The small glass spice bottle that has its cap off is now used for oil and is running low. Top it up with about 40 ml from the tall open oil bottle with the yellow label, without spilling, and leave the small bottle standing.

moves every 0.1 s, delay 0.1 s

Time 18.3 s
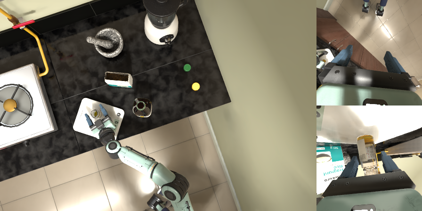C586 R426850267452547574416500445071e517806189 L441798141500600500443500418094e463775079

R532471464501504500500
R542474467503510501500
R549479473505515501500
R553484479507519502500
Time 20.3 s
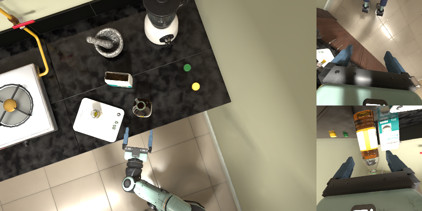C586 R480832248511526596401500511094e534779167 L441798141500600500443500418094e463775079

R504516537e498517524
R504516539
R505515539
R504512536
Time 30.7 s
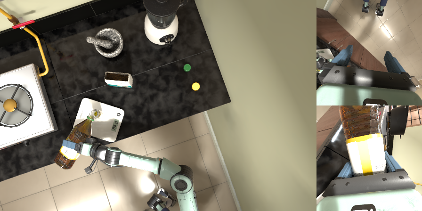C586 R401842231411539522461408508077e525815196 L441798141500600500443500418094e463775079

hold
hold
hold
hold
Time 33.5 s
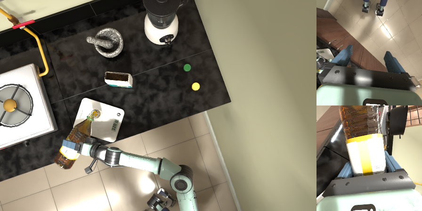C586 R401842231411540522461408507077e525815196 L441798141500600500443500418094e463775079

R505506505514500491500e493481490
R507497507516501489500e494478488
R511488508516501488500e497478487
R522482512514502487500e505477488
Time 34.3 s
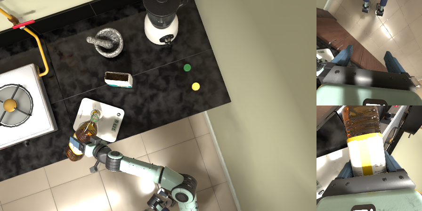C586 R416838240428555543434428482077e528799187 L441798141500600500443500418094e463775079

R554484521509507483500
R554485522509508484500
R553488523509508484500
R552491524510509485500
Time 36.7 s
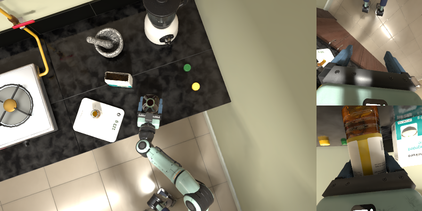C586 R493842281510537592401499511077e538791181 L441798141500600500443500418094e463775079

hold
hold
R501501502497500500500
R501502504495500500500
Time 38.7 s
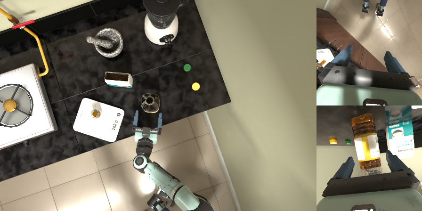C586 R489836262508541591400499509094e538781170 L441798141500600500443500418094e463775079

R449504474498480499500
R441508488497477499500
R438509495498477500500
R436508497498477500500
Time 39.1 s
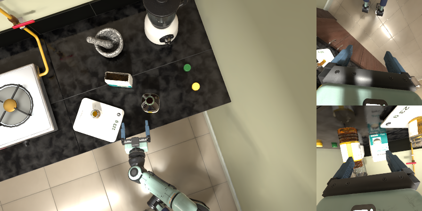C586 R469838253484544588402500483094e537779168 L441798141500600500443500418094e463775079

R435509496498477500500e493521528
R436508496498477499500e492523528
R439508496498477499500
R449506497499481499500
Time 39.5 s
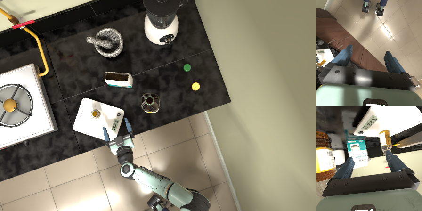C586 R450840252465546581408500460094e535785175 L441798141500600500443500418094e463775079

R461504497499485500500
R477503498
hold
hold
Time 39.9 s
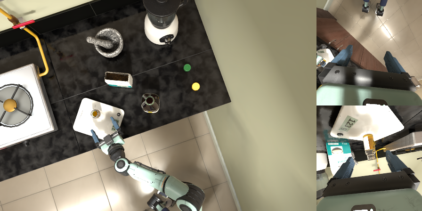C586 R437842252452547574416500445094e531791181 L441798141500600500443500418094e463775079

hold
hold
hold
hold
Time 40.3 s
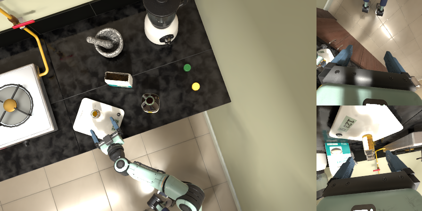C586 R437842252452547574416500445094e531791181 L441798141500600500443500418094e463775079

R501500501
hold
hold
hold
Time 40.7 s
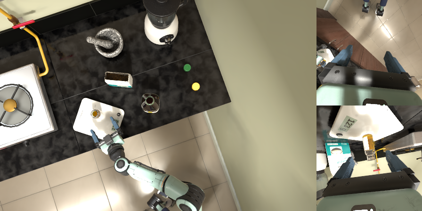C586 R437842252452547574416500445094e531791181 L441798141500600500443500418094e463775079

R494505509
R488509518500499500495
R481515527
R479516531500500500495
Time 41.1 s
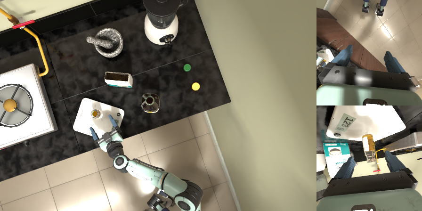C586 R435844255451547574416500445089e530793183 L441798141500600500443500418094e463775079

R479515530500500500500
R481513527500500500495
R484511522e484527512
R488509518500500500495
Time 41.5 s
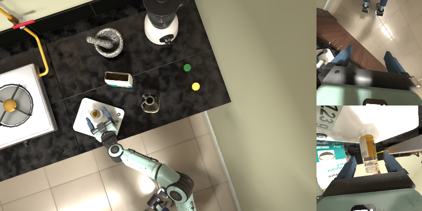C586 R428849266451547573417500445079e522804189 L441798141500600500443500418094e463775079

R493506512
R496502506501500500496
hold
hold
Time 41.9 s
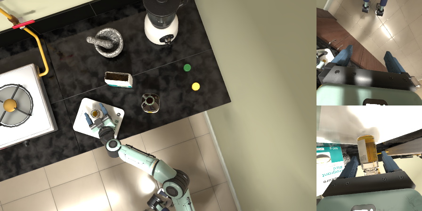C586 R425851270452547574417500445070e519810191 L441798141500600500443500418094e463775079

hold
R500500500500500500460
R500500500500500500460
R500500500500500500460
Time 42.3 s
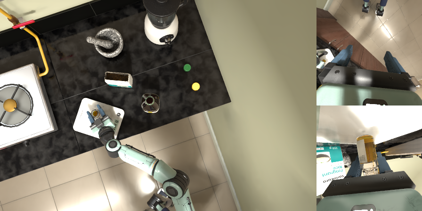C586 R425851270452547574417500445044e519810191 L441798141500600500443500418094e463775079

R500500500500500500490
R501498500500500500490
R501488499500500501490
R505478497
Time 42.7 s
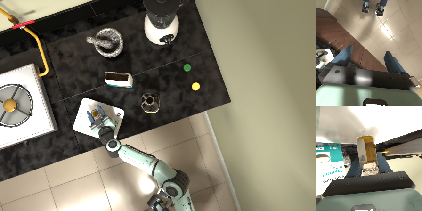C586 R425851270452547574417500445044e519809191 L441798141500600500443500418094e463775079

R518472489
R535477480
R548484473500501500500
R554491470
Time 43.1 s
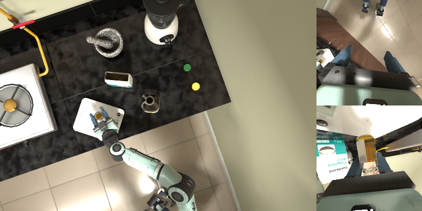C586 R434842264451546574416500445044e528798186 L441798141500600500443500418094e463775079

R555494468
R556495468499501499500
R557495468
R557496471500501500500
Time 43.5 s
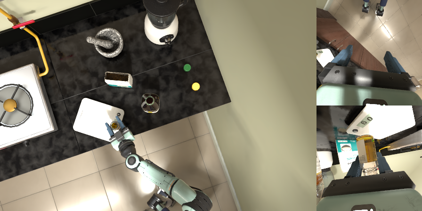C586 R453840253452546574416500446044e538782171 L441798141500600500443500418094e463775079

R554498481500501500500
R551501492
R549502502499502499500
R551502507
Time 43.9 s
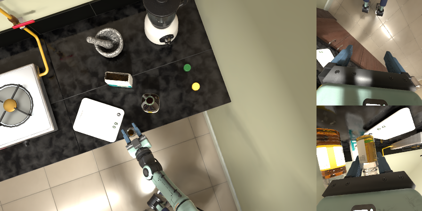C586 R469839248453546575415500447044e539773158 L441798141500600500443500418094e463775079

R551500508499502500500
R554499510499502500500
R557499511500502500500
R561500513500503500500
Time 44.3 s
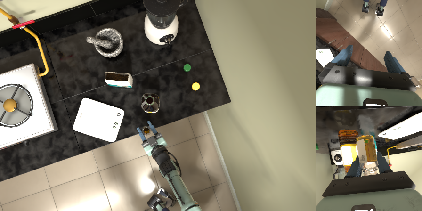C586 R489839252455547576414500449044e542770150 L441798141500600500443500418094e463775079

R564500513
R565500514500503500500
R564500515
R551502526500502500500
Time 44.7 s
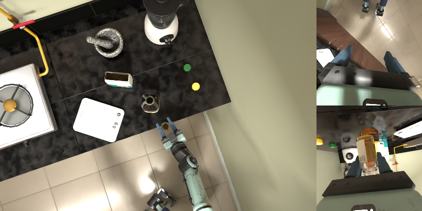C586 R511839256457547577413500451044e547770149 L441798141500600500443500418094e463775079

R534504541499502500500
R516507555
R505506562
R500506563501501500500
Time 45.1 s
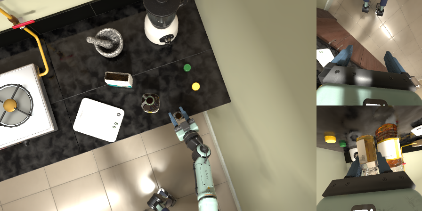C586 R520841272458548577412499452044e544776162 L441798141500600500443500418094e463775079

R498505564
R497506564501502500500
R496506565
R493509561
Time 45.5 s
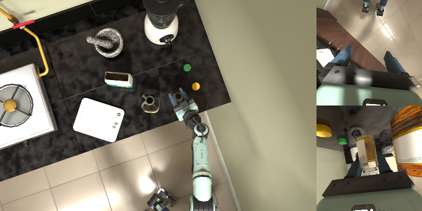C586 R520843291459547578412500453044e541784174 L441798141500600500443500418094e463775079

R488511557
R484514549
R481515542
R482516532
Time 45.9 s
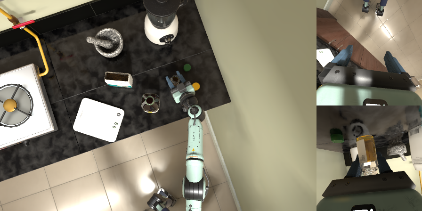C586 R515848312459548578411500454044e534806192 L441798141500600500443500418094e463775079

R485517524
R491516516
R495515510
R498511505
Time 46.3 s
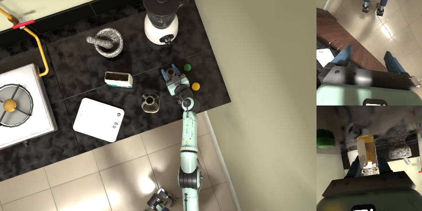C586 R511853318459547578411500454044e533817197 L441798141500600500443500418094e463775079

hold
hold
hold
hold
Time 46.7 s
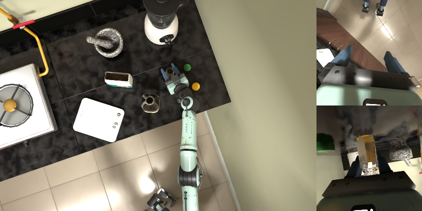C586 R511855319459547578411500454044e533820199 L441798141500600500443500418094e463775079

hold
R499500500
hold
hold
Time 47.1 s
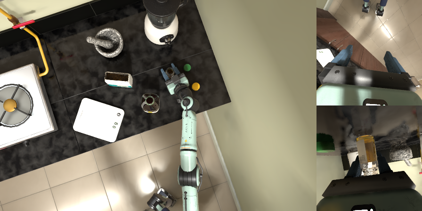C586 R511855319459547578411500454044e533820199 L441798141500600500443500418094e463775079

hold
R500500500500500500523
hold
hold
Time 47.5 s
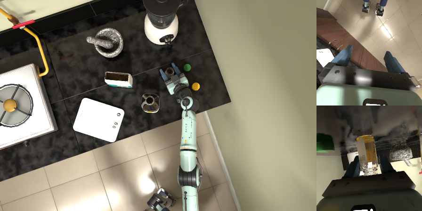C586 R511855319459547578411500454066e532820199 L441798141500600500443500418094e463775079

hold
hold
R503496495
R507491487500500500527
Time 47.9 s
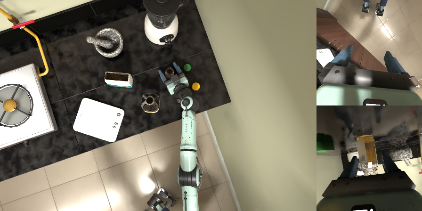C586 R511855319459547578411500454067e533820198 L441798141500600500443500418094e463775079

R512482477
R516477469
R519473465
R522471464
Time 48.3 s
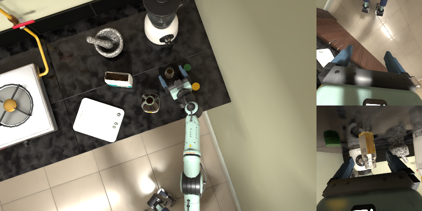C586 R515850311459547579411500454094e534808193 L441798141500600500443500418094e463775079

R522470466
R523470468
R521473473
R517477478
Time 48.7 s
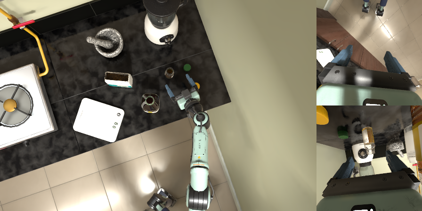C586 R523839300459547579411500454094e538793183 L441798141500600500443500418094e463775079

R511485486
hold
R502498498
hold
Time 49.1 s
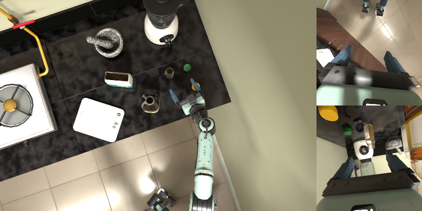C586 R526834295459547578411500454094e540787177 L441798141500600500443500418094e463775079

hold
hold
hold
hold
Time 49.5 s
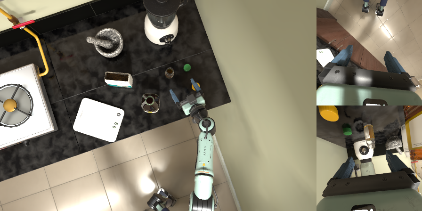C586 R526834295459547578411500454094e540787177 L441798141500600500443500418094e463775079

hold
hold
hold
hold
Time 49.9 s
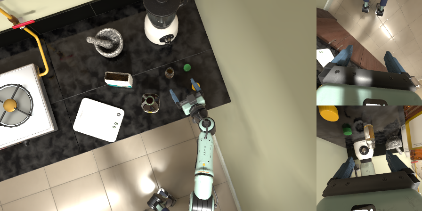C586 R526834295459547578411500454094e540787177 L441798141500600500443500418094e463775079

hold
hold
hold
hold
